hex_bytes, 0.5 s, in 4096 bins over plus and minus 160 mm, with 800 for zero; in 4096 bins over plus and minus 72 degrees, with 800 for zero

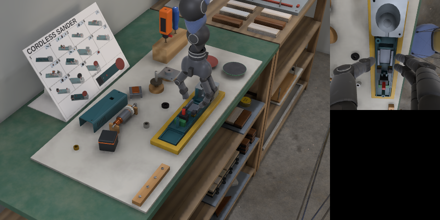R 103 1073 1385, -1 100 0, 86 1 -51, 51, tips 0 -37 177, 15 37 178, -15 36 178. Base. Camera 1158, 0 63 77, 100 0 0

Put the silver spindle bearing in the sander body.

5035C76017FB8006B5CD88008667F48007BB7FA8007B97FA800800800
